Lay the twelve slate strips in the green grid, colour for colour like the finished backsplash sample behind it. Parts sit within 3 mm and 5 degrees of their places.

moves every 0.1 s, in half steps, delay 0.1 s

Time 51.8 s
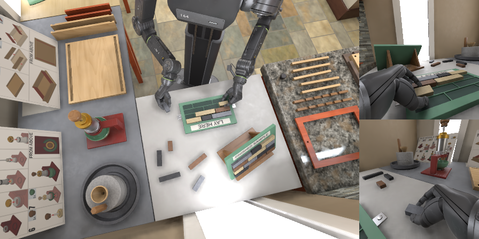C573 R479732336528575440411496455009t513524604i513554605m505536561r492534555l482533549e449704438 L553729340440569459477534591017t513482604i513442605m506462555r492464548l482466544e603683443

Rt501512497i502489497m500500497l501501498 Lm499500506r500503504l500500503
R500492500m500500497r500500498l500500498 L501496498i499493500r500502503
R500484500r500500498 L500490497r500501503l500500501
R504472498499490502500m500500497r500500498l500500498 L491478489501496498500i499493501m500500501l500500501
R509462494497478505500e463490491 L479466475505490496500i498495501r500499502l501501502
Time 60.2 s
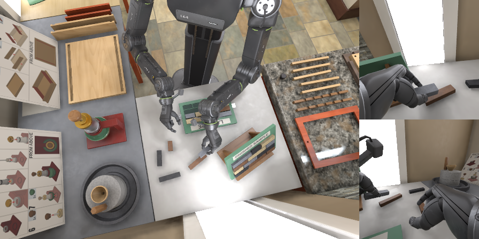C573 R491717304551571451448480417019t512518604i513562606m506537562r492534555l482533550e442700409 L526718281469585458439516577009t513476605i513446606m505462553r491465547l482465543e577702371

R444504426511576491500e568492425 L528494633490528493500t501492498i501508498e557512634
R446508425509576491500e558478411 L528496633488530496500e579496627
R447514423509576491500e568472408 L528502633487530501500t501489497i502511497e601478621
R450522425507576490500e577462402 L527506635485532504500t501488497i502512496e613460617
R460528435507572490500e570452402 L530512634484532508500t501487497
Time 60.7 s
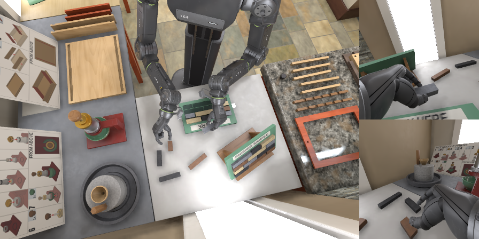C573 R479719288526572436412490454019t512518604i513562606m506537562r492534555l482533550e457699396 L532716308465584458456525586009t513476604i513446606m505462553r491464547l482465543e591704398

R474532450506564492500e553442405 L528518633485534511500
R486524468503550495500e537448423 L524528618485534514500
Re522466452 L517536593488532514500i502512496
R496504495 L509536563490526510500
L504524535t501488497i502511497
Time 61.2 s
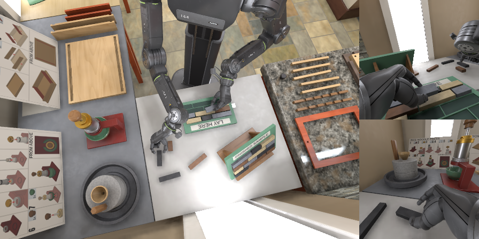C573 R473725278502574433400497493019t512518604i513562606m506537562r492534555l482533550e467690379 L537720333450576459474532591009t513476605i513446605m505462553r491464547l482465543e611691420

L501512516498508503500t501489497
Li501510497
hold
Lt501490497i501510497
Li502509497
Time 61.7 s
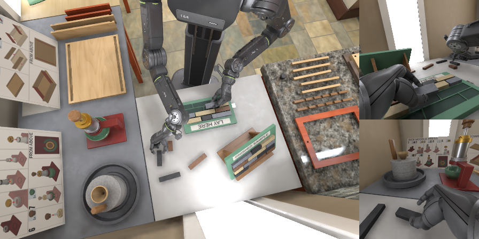C573 R472725277501574433400497494019t512518604i513562606m506537562r492534555l482533550e467689378 L538724337445574461480533592009t513476605i513446605m505462553r491464547l482465543e614688423

L498498503
R498498503 Li502510497
R497498505 L495498504t501488497i502512497
Lt501487496
R498498503 Li501513496
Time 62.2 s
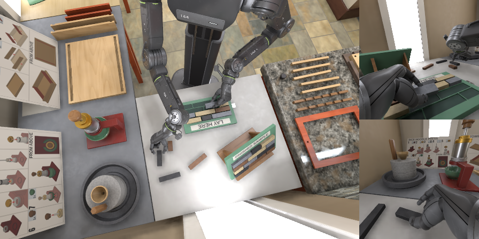C573 R472725277501574433400497494019t512518604i513562606m506537562r492534555l482533550e467689378 L537724337445574461480533592009t513476604i514446605m505462553r491464547l482465543e614688423

hold
Lt501488497i501512496
hold
R499500502 L499500502
R500506497 L499510502
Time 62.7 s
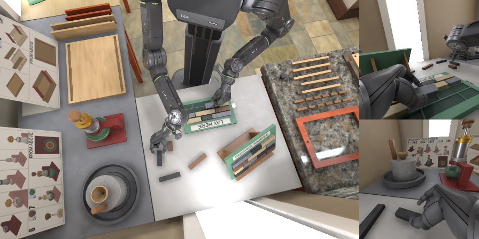C573 R472725278501574433400497494019t512518604i513562606m506537562r492534555l482533550e467690378 L537724337445574461480533592009t513476604i513447605m505462553r491464547l482465543e614688423

R500514490e502486484 L497522500497500500500
R499520484e501478474 L497526500t501488497i501511497
R499524480e500472468 L499522502
R498526482e505472469 L498514503499500502500i501510497
R499522484e508474471 L497508505499500504500
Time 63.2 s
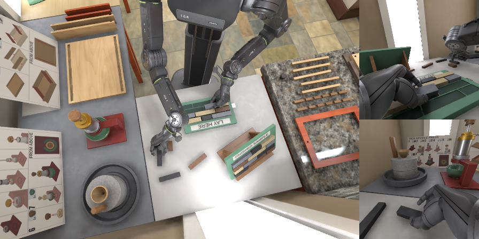C573 R472728275501574433400496494019t512518604i513562606m506537562r492534555l482533550e467687375 L537727336445573460480534592009t513476605i513446606m505462553r491464547l482465543e611689425

R498516489e508478479 L497506505497502508500t501490497
R497510493e504482483 L498506506497504510500t501491498i501509498
Re503490490
hold
Lt501492498
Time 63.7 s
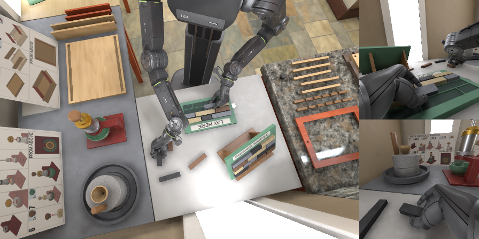C573 R472732272501574433400496494019t512518604i513562606m506537562r492534555l482533550e468682371 L536729337440570460480534592009t513476605i513446606m505462553r491464547l482465543e609689427

Lt500494499i501508498m500500501r500500501l500500501
Lt500495499i501507498m500500502
Lt500496499i501506498m500501503r500501502l500501502
Rt500504500i500494500 Lt500498499i500503499m500500501r500500501l500501501
Lt500499500i500500501m500500499r500500499l500500499
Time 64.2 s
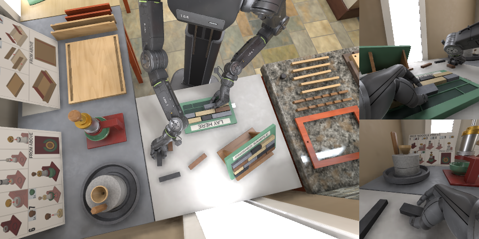C573 R472732272501574433400497494019t512518604i513562606m506537562r492534555l482533550e468682371 L536729337440570461479534592009t512476605i512445606m505462554r492464548l482465544e609689428

Rt500504500i500494500 L499498502t500501500i500499500
Rt500504500i500495500 Lt500502500i500499500
Rt500504500 L499498502t500502500i500498500
Rt500501500 Lt501503500i500497500
Rt501504499i501494498l500500499 Lt500505500i500492500m500500502r500500502l500500501
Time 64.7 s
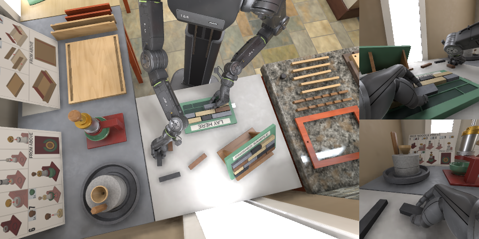C573 R472732272501574433400497494011t512522605i513555606m506537562r492534555l482533550e468682371 L536729337440570461480534592012t512478605i512444606m505463554r492465547l481465543e609689427

Rt501509497i502489496m500500497r500500498l500500498 Li500492499m500500504r500501503l501502505
Rt501511497i502488496l501500498 Lm500500505r500502504l500501504
Rt501513497i502488497r500500497l501500498 Lt500501500i500499500m500500505r500501505l500501502
R499494502t501513497i501489497m500500497l501500498 L500496503i500502500m500500505l501501502
R499484502r500500498 L500492503t500501500l501501502
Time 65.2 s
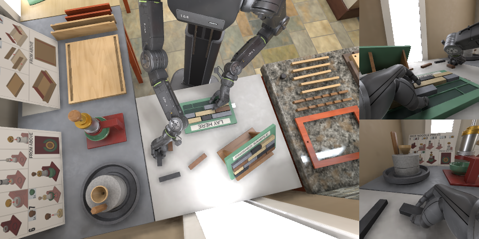C573 R472732272501574433400497494010t513523604i513553605m506537559r492534553l483533548e468682371 L536729337440570461480534592020t513482605i513436605m505463558r492466552l481466547e609689427

R506472509502496501500m500500497r499500498l500500498e473502503 L502480504499498502500r500500502l501500503
R519458521505486503500e449508510 L508466503i500501500m500500501r500500502l500500502
R540452543508470506500t501511497m500500497r500500498l500500498e431518525 L527452507498496506500
R565450568512456511500e427528541 L557444509499494509500
R584456589514444515500t501510497i502490496m500500498r500501498l500501498e432532550 L584444513497490510500
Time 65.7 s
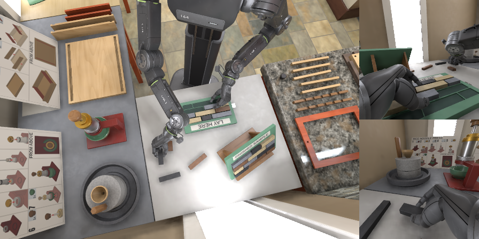C573 R475726274504575434401495488009t512523604i513553605m506537556r492534550l482533546e462684372 L538724337440569460478534591019t513483605i513438605m505463562r492466555l482467550e612688427

R596464600513438516500e449536555 L603452514497490510500
R599472602510436517500t501511497i502490497m500501498r500501498e464538558 L610462514497490510500
R601478603507436517500 L614472512497490510500
R601480603503436517500t501512497i501489497r500501499l500501499 L616478509497488510500
R601484603498436516500 L619480509497488510500
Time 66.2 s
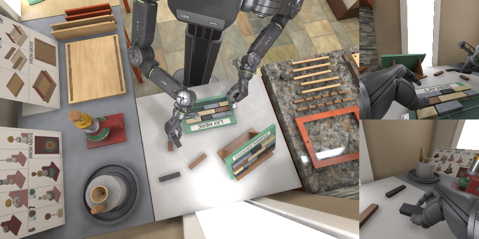C573 R494719294520582446415487449010t512523604i513553605m506538553r492535548l482534544e452691383 L558715339437564456470533590019t513483605i513439605m505463562r492466556l482467550e619674438

R602488605495434514500 L610482507499488509500
R601492606493434510500e486526554 L593484504499490509500
R602494605490432507500e488526555 L565488502500492507500
R601496603488432504500e484520547
R601500603486430500500e477508533
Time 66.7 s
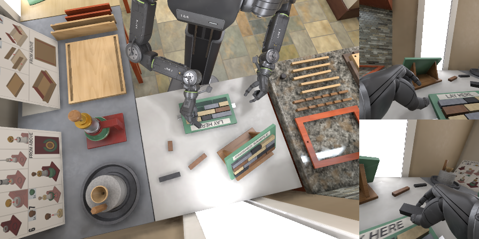C573 R515717315534583456448478418010t512523604i513553605m506538552r492535547l482535543e448696393 L578711340436559451462531587019t513483605i513439605m505463562r492466556l482467550e614667449

R599504602486430495500e472500522
R599510602489428492500e475496514
R599518602491426489500e478494507
R587526591492430487500e481492499
R566534569495436487500e480488491
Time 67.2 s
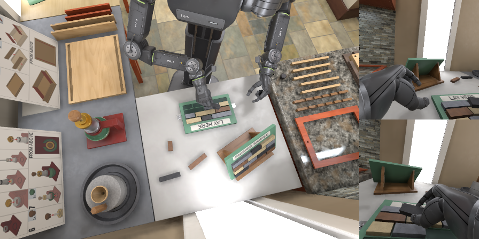C573 R537718335554579470492470405010t512523604i513553605m506538552r492535547l482535543e444696397 L580711340436559450461531587019t513483605i513439605m505463562r492466556l482467550e613667449

R542532545495450489500e483486486
R520522524
hold
R499504504501494498500
hold
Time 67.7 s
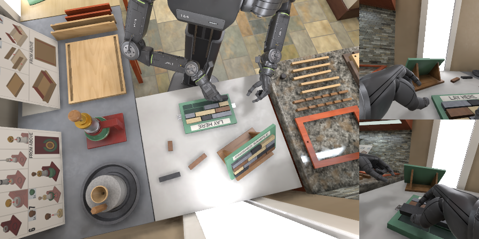C573 R546723345566574487519467408010t512523604i513553605m506538552r492535547l482535543e441695396 L580711340436559450461531587019t513483605i513439605m505463562r492466556l482467550e613667449

R499500502
hold
hold
hold
R500498500 L500500500
hold
R500500500
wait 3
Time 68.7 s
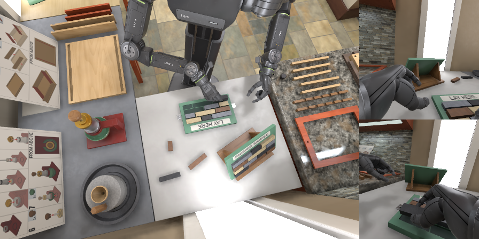C573 R547724345566574488520467408010t512523604i513553605m506538552r492535547l482535543e441694395 L580711339436559450461531587019t513483605i513439605m505463562r492466556l482467550e614667449

R497508500500502497500t503512497r499501499 L486486488501500498500
R496518499498502496500 L472474470503500495500
R496524499 L445468443507500493500
R497520500500500497500 L422474423511500491500e629488319
R500514503 L406484408513502489500e605510283
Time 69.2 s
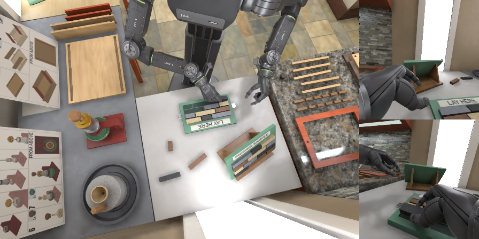C573 R546726345567573487519466408010t514523604i513553605m506538552r491536547l482535543e442696398 L575707334437561452461530587019t513483605i513439605m505463562r492466556l482467550e623665441

R500508503502498494500 L402492403514502488500e562530274
R500506503501498491500t500512497 L402498403515502486500
R497506505503498490500 L402502403515502486500
L402504403514502488500
R497502505501498496500 L400506402513502492500
